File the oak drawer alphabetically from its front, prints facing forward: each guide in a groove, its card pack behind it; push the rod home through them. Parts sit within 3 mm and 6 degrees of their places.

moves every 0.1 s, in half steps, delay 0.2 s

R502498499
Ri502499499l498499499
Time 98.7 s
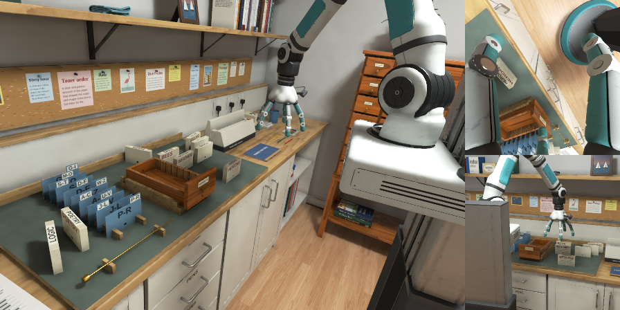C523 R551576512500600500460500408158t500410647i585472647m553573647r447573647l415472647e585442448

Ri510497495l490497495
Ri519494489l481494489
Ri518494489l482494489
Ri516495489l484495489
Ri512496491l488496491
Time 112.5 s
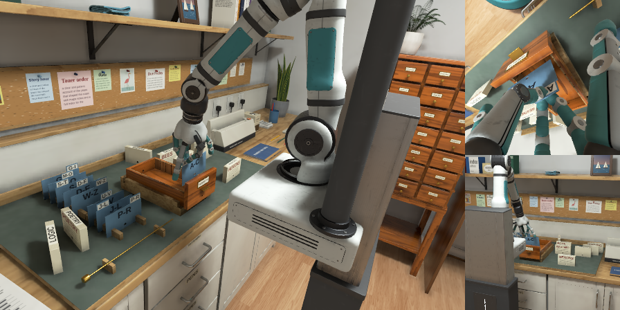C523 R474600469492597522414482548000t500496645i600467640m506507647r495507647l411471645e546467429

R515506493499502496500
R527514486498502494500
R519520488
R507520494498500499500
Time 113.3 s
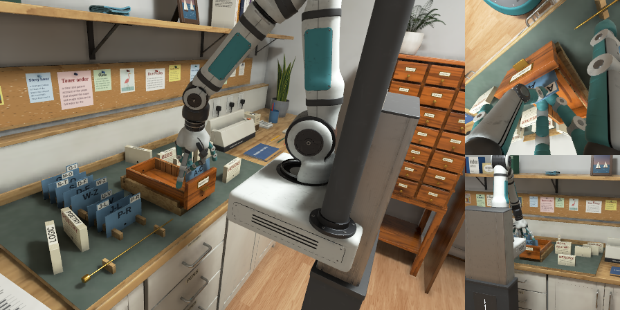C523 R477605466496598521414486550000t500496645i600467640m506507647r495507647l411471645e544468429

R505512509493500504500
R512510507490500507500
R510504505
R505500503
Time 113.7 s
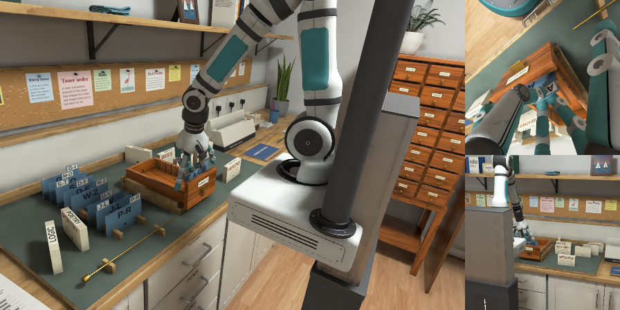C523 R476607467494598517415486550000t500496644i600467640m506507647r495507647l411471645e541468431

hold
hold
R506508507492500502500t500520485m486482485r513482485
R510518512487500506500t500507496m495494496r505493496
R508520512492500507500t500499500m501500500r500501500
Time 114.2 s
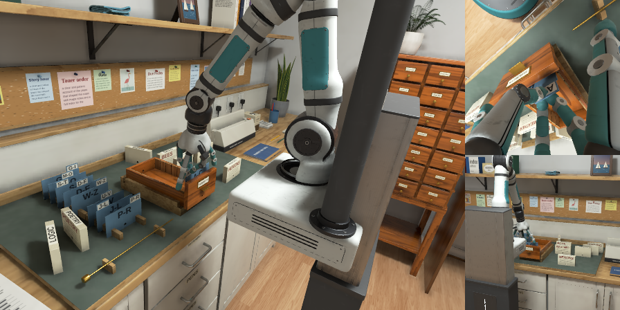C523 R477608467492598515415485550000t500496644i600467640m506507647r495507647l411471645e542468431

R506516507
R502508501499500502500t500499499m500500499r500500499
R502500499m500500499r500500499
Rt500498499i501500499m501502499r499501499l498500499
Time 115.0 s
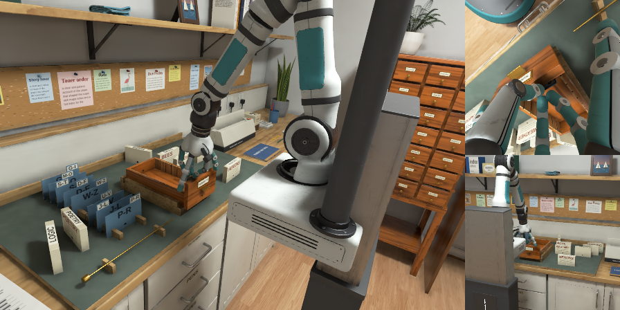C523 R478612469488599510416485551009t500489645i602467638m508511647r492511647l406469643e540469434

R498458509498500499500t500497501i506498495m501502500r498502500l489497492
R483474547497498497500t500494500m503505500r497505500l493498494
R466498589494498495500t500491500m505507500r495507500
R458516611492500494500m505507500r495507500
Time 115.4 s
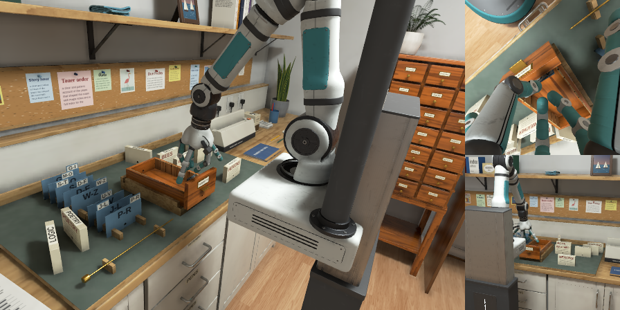C523 R477605471488599509415486551016t500484646i611464631m510513647r491513647l390464632e544468432

R459520613494500493500l497499497
R460520610494500495500t500498500r498502500
R459520608494500495500
R459522608494500495500
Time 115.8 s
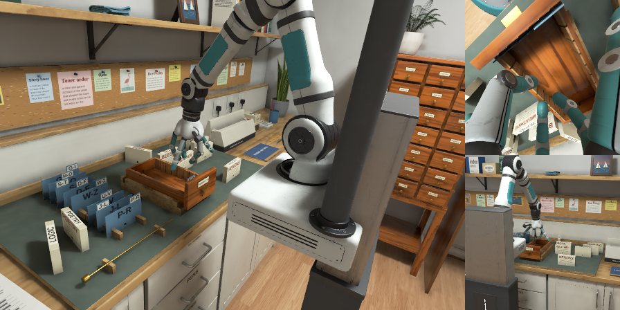C523 R468609494493600503414492551033t500476646i612464630m514520647r486520646l390465632e530473445

R460522610494500495500
R460520610494500495500
R459518608494500495500
R459520608494500495500
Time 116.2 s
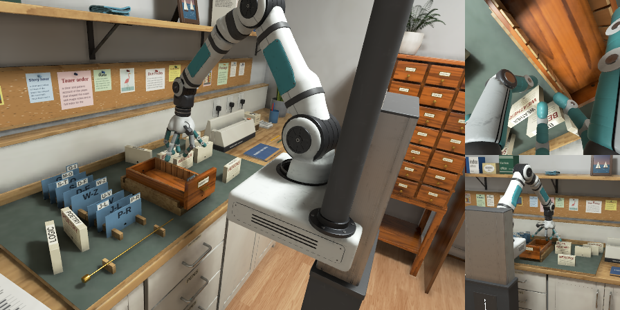C523 R458615521498600497414500551034t500475646i612464630m515520647r485520646l389464631e515488466

R459520606496500495500
R462518597497500497500
R466514588497500497500
R472510575498500499500
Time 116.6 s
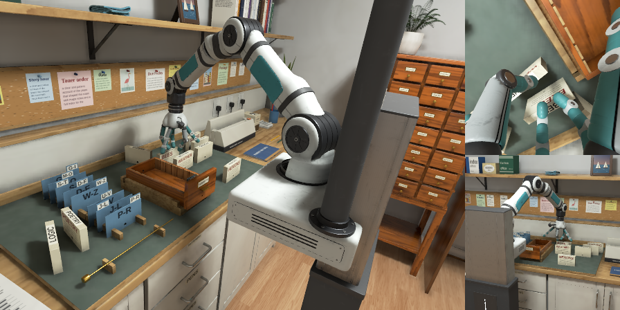C523 R450619541502600492414506551034t500475646i612464630m515520647r485520646l389464631e508503478

R478508559498500499500
R486504538
R494502516
hold
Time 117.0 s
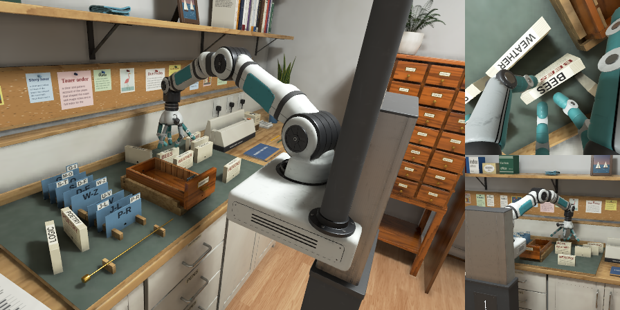C523 R444622556504599489414509551034t500475646i612464630m515520647r485520646l389464631e503523488

R501496498
hold
R501506498
R501520498
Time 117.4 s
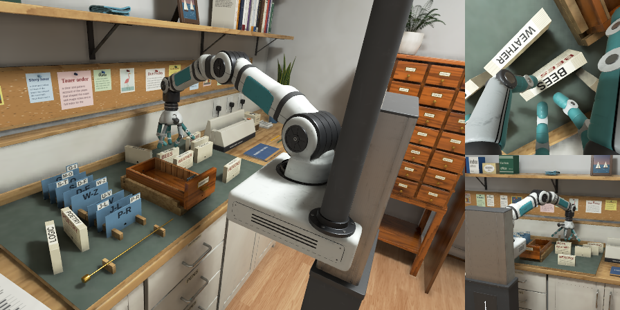C523 R443622557504599489414509551034t500475646i612464630m515520647r485520646l389464631e503526489

R501530498500502500500t500503500m498497500r502498500l498499498
R501532498t500506500m496494500r504495500
R503524497t500509500m494492500r506492500
Rt500504500m498497500r502497500
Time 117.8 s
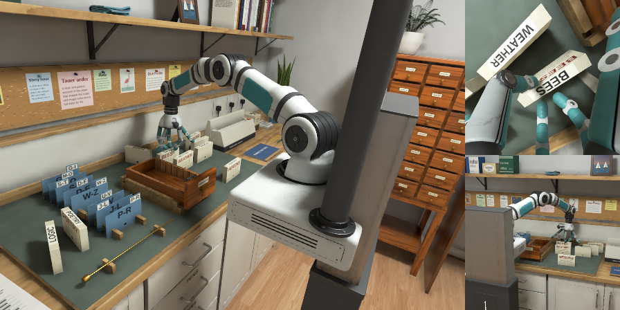C523 R443627557504599489415509552031t500477646i612464630m514519647r486519647l389464631e502528490

Rt500508496i499500501m495494496r505494496l501500500
R502498499t500518488i496501503m490486489r510486489l503501503
Rt500527480i494502505m485479483r514479483l506502505
Rt500527480i494502505m487479483l506502505
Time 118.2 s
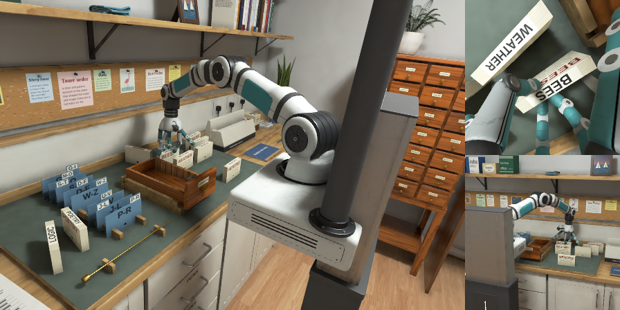C523 R444629557504599489415509552019t500482646i612464630m510515646r490515646l389464631e502530490

Rt500526481i494502505m489479485l506502505
Ri494502505m490479485l506502505
R501484498i494502504r510479485l505502504
R501462498i494502504m491478485l503501502
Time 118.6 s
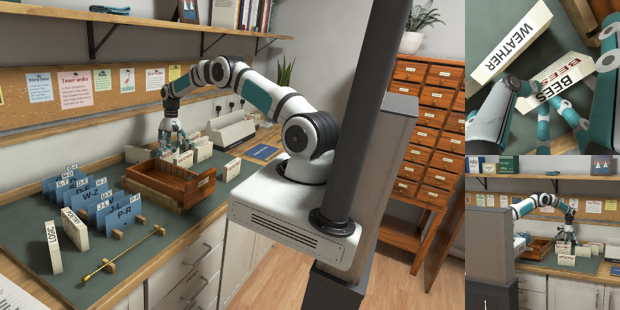C523 R443629557504599489415509552015t500484645i605466636m507514645r493514644l396466637e502530490

R501434498i494502504
R503406497i493502504
R512398478499500498500m491478485r509479486
R526412446499500496500
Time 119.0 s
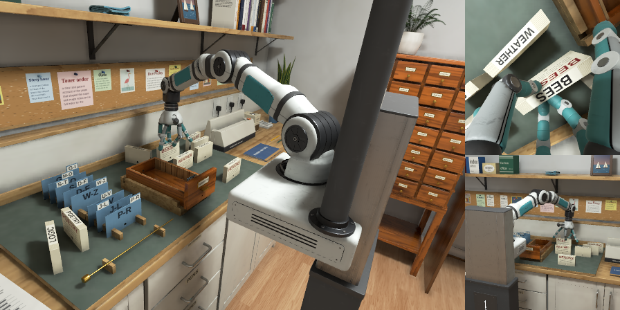C523 R443619557504599490415509552015t500484645i598468641m507514645r493514644l402468641e503525489

R536440418500500494500i496501502m492478485r508478486
R544468401500500492500
R548488394498500492500
R548496394498500492500i498501501m493477485
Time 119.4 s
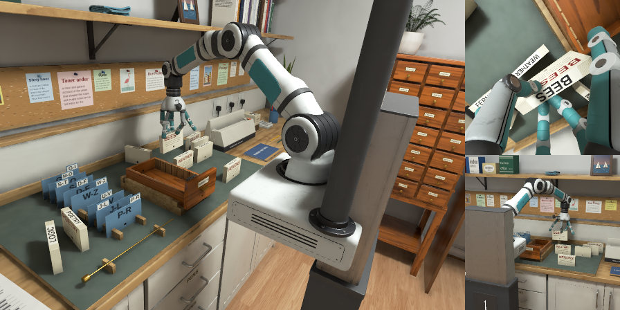C523 R449603544507599490415511552015t500484645i592470644m507514645r493514644l403469642e508506481

R547498392498500492500
R548498394498500492500
R549498393497500490500r506478486
R549498393497500490500
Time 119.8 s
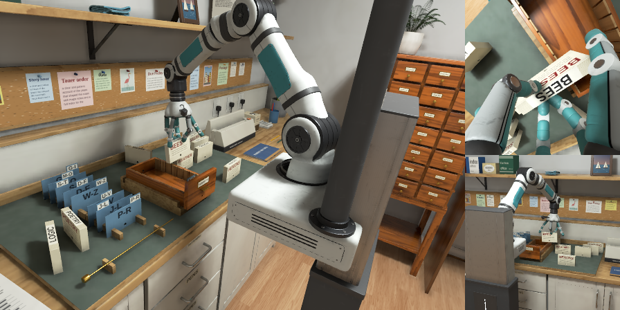C523 R460603520512599489416516552015t500484645i590471645m508513645r493514644l403469642e514490467

R548498396498500492500
R545498399498500492500t500527480i499500500m494477485
R539498413498500492500
R529498437498502494500
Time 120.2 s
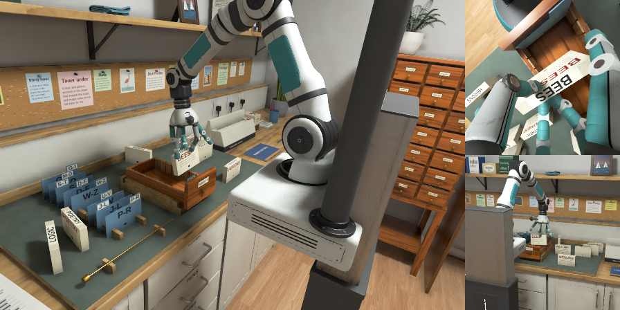C523 R472603494519598489417522552015t500484645i589471645m508513645r493513644l403469642e522478452

R519498465
R509498487t500526481m495477486r505477487
hold
hold
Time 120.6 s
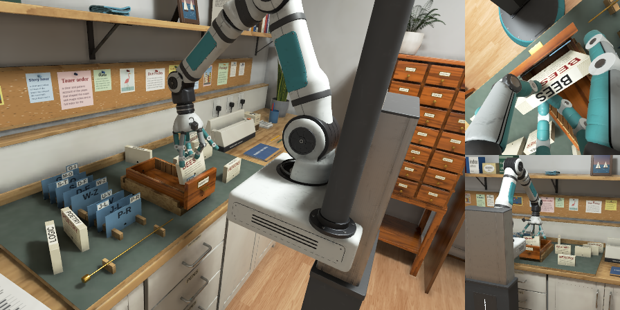C523 R476603485521597488418524552015t500484645i589471645m508513645r493513644l403469642e525476448

R510504497498500499500
R513510494495500497500
R510514497t500527480m496477486r504477486
R504514499
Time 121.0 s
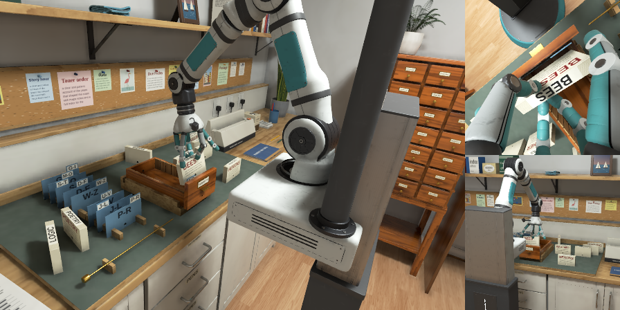C523 R477604484523596486419526552015t500484645i589471645m508513645r492513645l403469642e524476448

R504514499
R502514499
R499512498
R498512494m497477486r503477486
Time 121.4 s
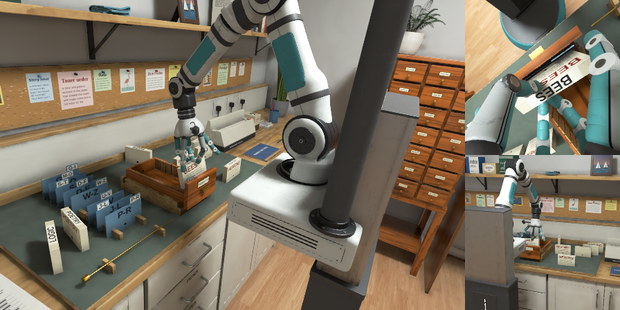C523 R477607484523596486419527552015t500484645i589471645m508513645r492513645l403469642e523477449

R501514496499500502500
R504518501495500504500
R506528507491500505500
R507538510490500507500m498477487r502477487l497499498
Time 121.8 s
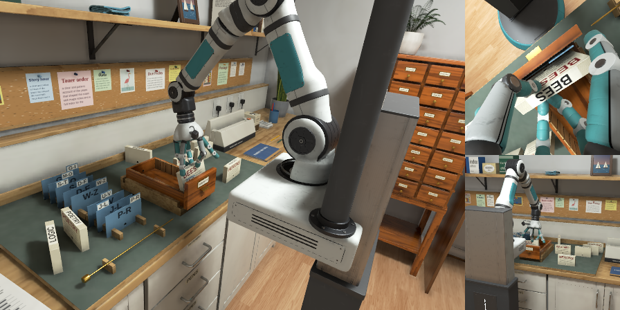C523 R477611483522596485418527551015t500484645i589471645m508513645r492513645l403469642e521478450

R507538508492500507500
R506532505
R504516501498500501500
hold
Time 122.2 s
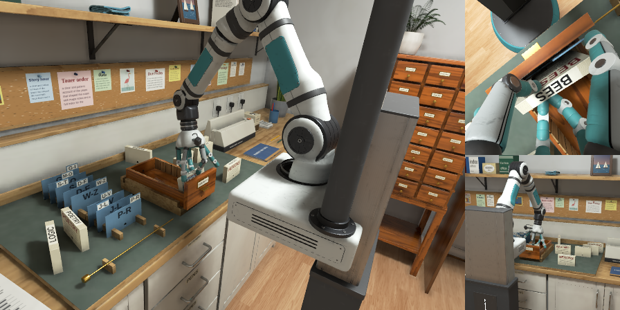C523 R478619485518596479417527550015t500484645i589471645m508513645r492513645l402468641e518481456

R502498501
Rm499477487r501477487
Rt500521486m496483491r504484491
R500500500t500508496m499494498r500494498l499500500
R500502500t500499500m500501500r499500500
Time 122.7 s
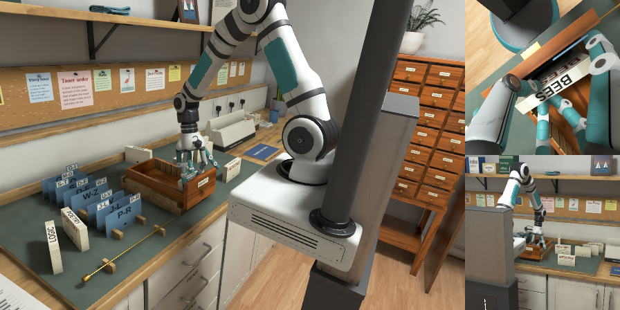C523 R478621485518596478417527549015t500484645i589471645m508513645r492513645l401468641e517482457

Rr499500500
R502502499m501501500r499501500
Rt500500499l501500501
R502498499t500499500m502502500r498502500
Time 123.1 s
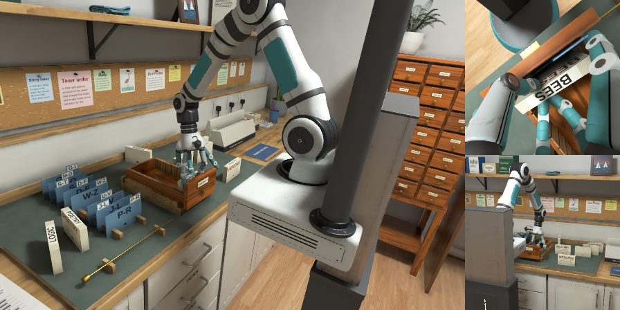C523 R478621485518596478417527549019t500481646i589471645m508514645r492514645l401468640e517483457

R502486499t500499499m503501499l501500501
R502474499t500499499m502501499
R500466500m501500500
R493466498501500502500t500499501i509497495m501502501r498501500l494498496
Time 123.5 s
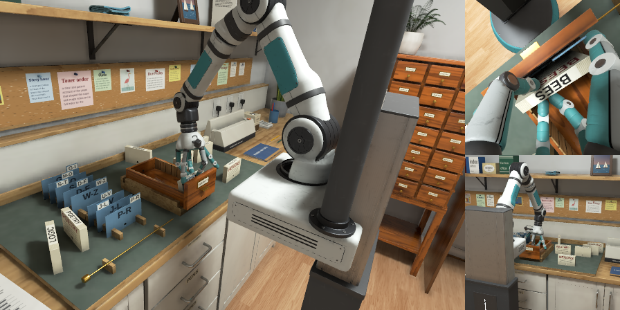C523 R478619485518596478417527549022t500480645i589471645m510516645r490516645l401468641e517482457

R459476489504500505500t500498502i516495491m502502502r498502501
R425490479506500507500i516495490r497502501l490497492
R402498473509500508500t500498501i514496490m502502501r498502501l493498494
R393500471509500510500i510497492l494498495
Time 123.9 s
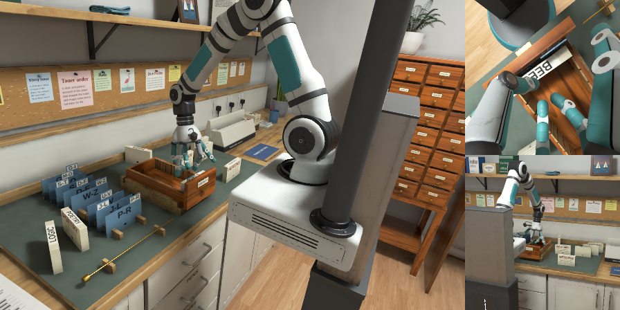C523 R471614484516597480417524550026t500478646i600467639m512517646r488517646l398467639e519480454

R391500472510498512500
R393502471510498512500t500501500i504499496m500499500r500499500l492497493
R393502471510500512500t500505500m498496500r502497500
R391502472510500512500
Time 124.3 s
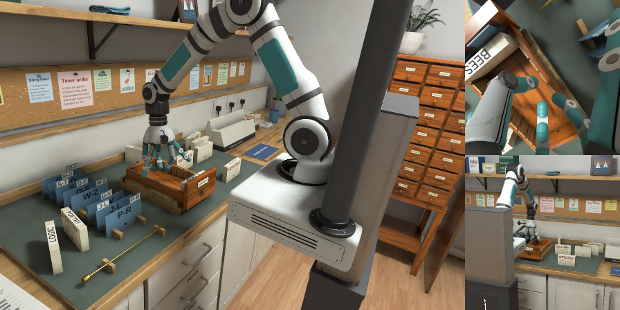C523 R447614477510599488415515551030t500477646i611464630m513519646r487519646l394466635e510484450

R391502472510500512500t500505500m497496500r502497500l497499497
R393502471510500512500t500505500m497496500r503497500
R394502473510500512500r503497500
R394502473510500512500t500502499m499498499r501499499
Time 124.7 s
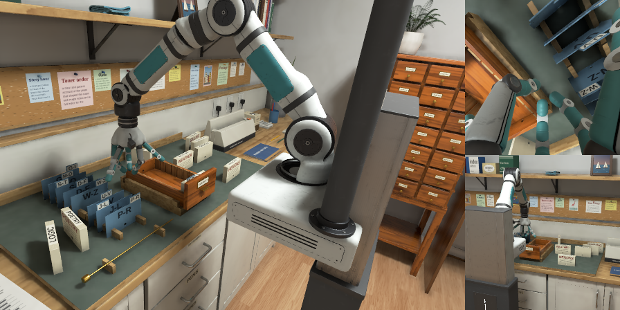C523 R422615471502600495414504551021t500482647i613464629m511515646r489516646l388464630e500491447

R396502473510500512500t500508496i499500502m495494497r504494497l501500500
R403500475510500512500t500499500i500499500m500501500r499500500l498500498
R425500481507500508500t500503499i498500502m498497499r502497499l499500499
R450500488504500507500t500506497i494502505m497495497r503495497l500501500
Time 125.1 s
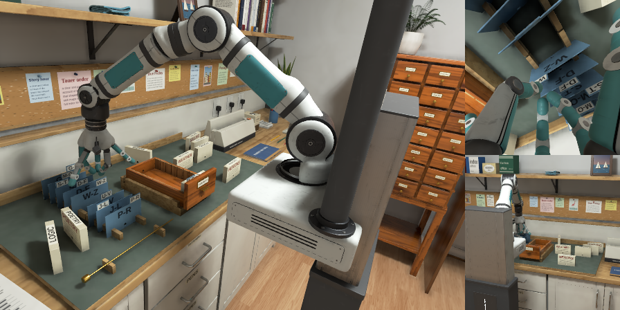C523 R398616465495600503414494551010t500489644i613463629m508510645r492512645l391464632e489500443

R477498494t500509495m495493496r505493496l504501503
Rt500495502i502500498m502503502r499502502l498499498
Rl492497492
Rt500492504
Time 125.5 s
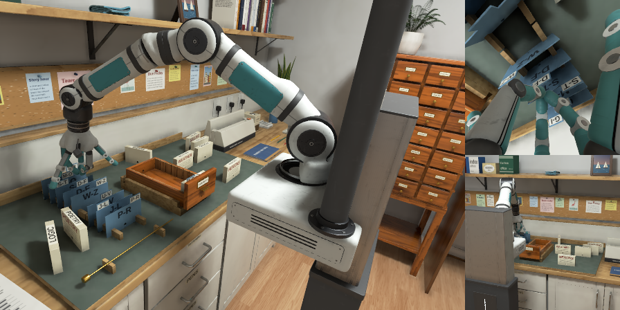C523 R389616463491599505415490551002t500493642i608465633m507507644r493508644l396466637e483507440

R502500501t500499502m500501501r500501501l493498494
R502514501t500504501m497497501r502497501
R502526501m497496500
R502532501t500505500m497496500r503496500
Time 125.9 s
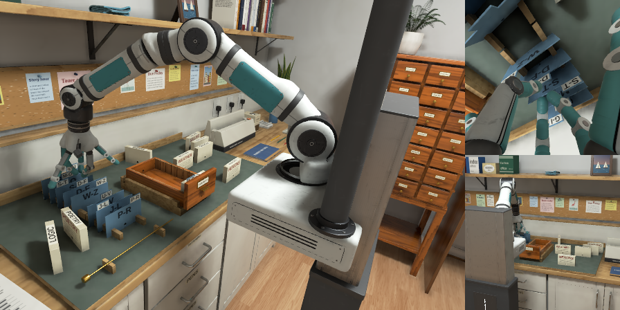C523 R389617463491599505415490551013t500486647i612464629m509511647r492512646l390464632e483507440

R502528501t500506499m496494500r504495499
R504516501t500505500m495494502r505494501
Rt500502500r505494501
Rt500510493i499500501m491490490r508491492l501500501
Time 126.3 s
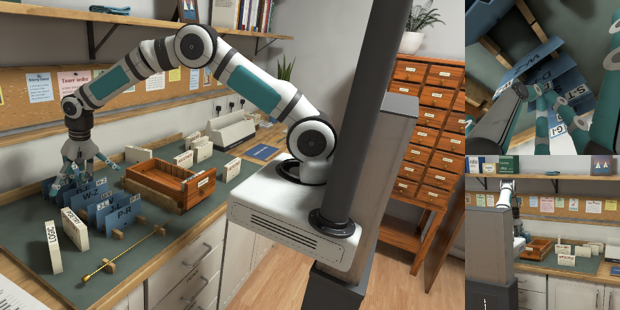C523 R389623463491599505415490551003t500492647i612464629m507508649r493508648l387464629e481510441

Rt500522483i497501503m485481479r514482481l504501504
Rt500529475i495502505m481476472r518477474l507502506
R502494501t500527477i494502505m482477475r517478476l507502506
R502474501t500526479i494502505m482475476r517476477l506502505
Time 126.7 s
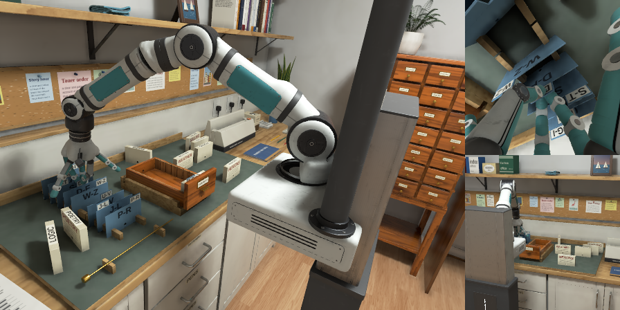C523 R389624463491599505415490551000t500495645i611464631m506506648r494506648l389464631e481511441

R502450501t500525480i494502505r517476478l506502505
R504420501i494502504m482475477l506502505
R508400500i494502504
R526396505i493502504
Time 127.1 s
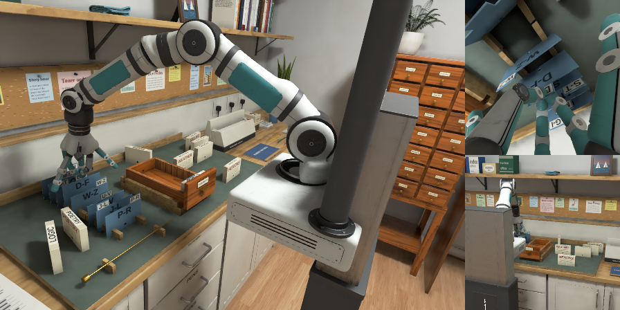C523 R389617463491599505415489551000t500496644i604466636m505507648r495507647l397466638e483508441

R551408510502500499500i493502504
R580436518504500499500i493502504
R602468521506500498500i494502503
R611488523506500500500i494502503
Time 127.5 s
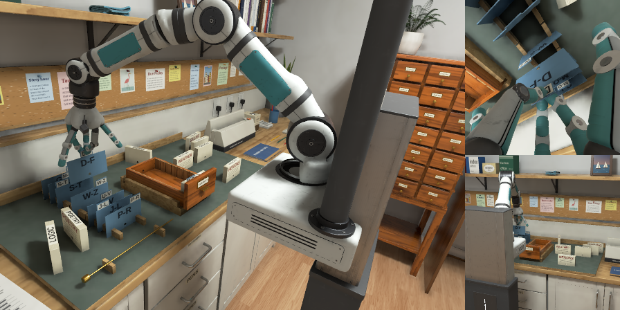C523 R396596464490599507415488551000t500496644i596469641m506507648r495507647l400468640e492496439

R613496522506500500500
R615500522506500498500
R615500522506500498500
R614500524506502498500
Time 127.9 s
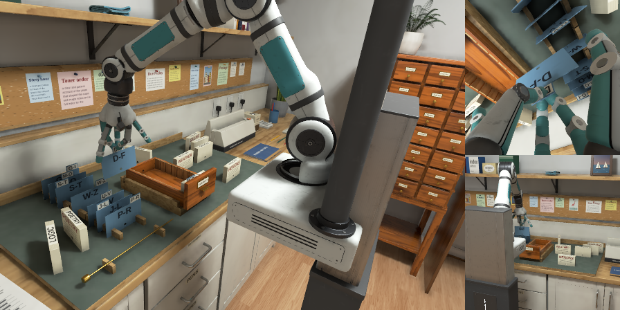C523 R420594469490599511415486550000t500496644i590471644m506507648r495507647l400468640e509481438

R614500524506502498500
R615500522508500498500
R615500522508500498500
R611502523506500498500
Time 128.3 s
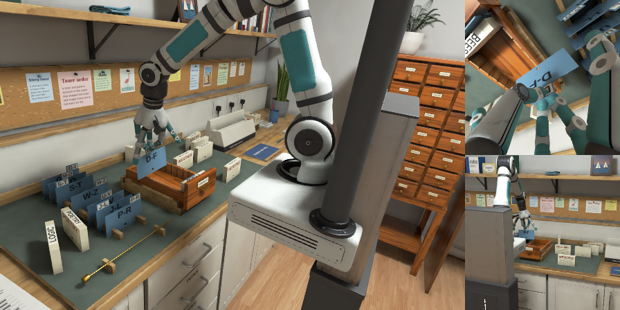C523 R445594475491598516415484550000t500496644i589471645m506507648r494507647l400468640e525473436

R602506521506500498500
R575514515
R547518509
R522512504502502499500
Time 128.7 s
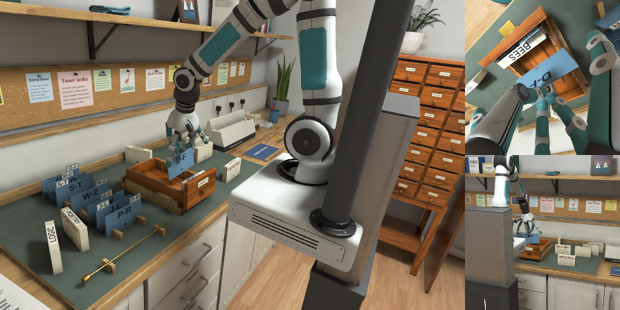C523 R468596479491598520415482549000t500496644i589471645m505507648r494507647l400468640e541468432

R507504502
hold
hold
R516506491502498501500
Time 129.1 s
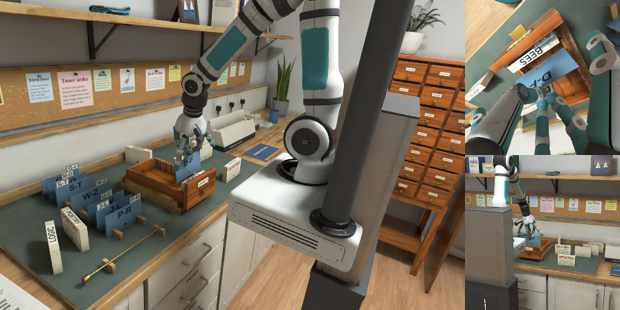C523 R472598480491597521415482549000t500496644i589471645m506507648r495507647l400468640e543468432

R528516483506498505500
R521520485
R507518494
R499516496m481476477r518476477
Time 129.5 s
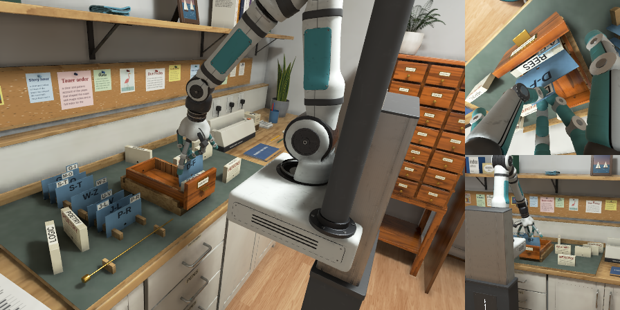C523 R475601478489597523415479548000t500496644i589471645m506507648r494507647l400468640e545467431

R494512495
R494510500
R496510507497500503500
R505512509493500504500
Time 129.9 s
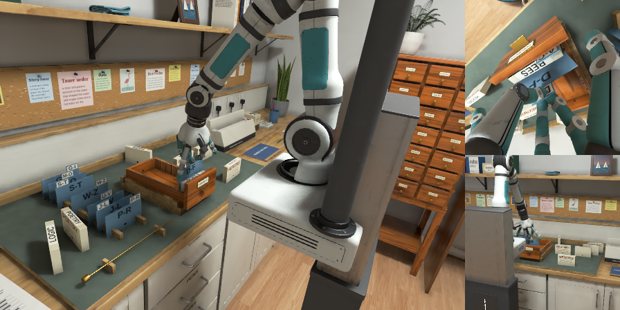C523 R474604477489597524415479548000t500496644i589471645m505507648r495507647l400468640e543468432

R513512509490500507500
R512508505
hold
hold
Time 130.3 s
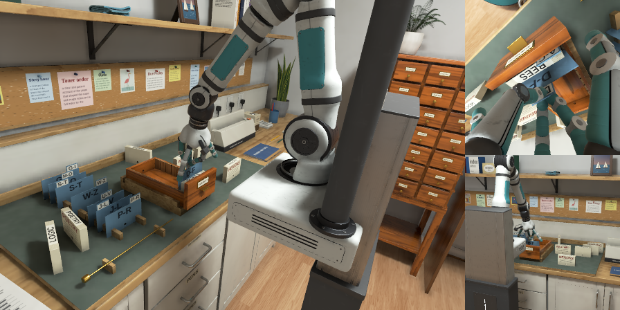C523 R475607478486597518416479549000t500496644i589471645m505507648r495507647l400468640e541468434

hold
R506516505493500504500t500513491m490487490r510486490
R507534510489498505500t500501500m500499500r500499500
R508538512491498505500t500499500m500501500r500501500
R504532507495500504500m500500499r500500499
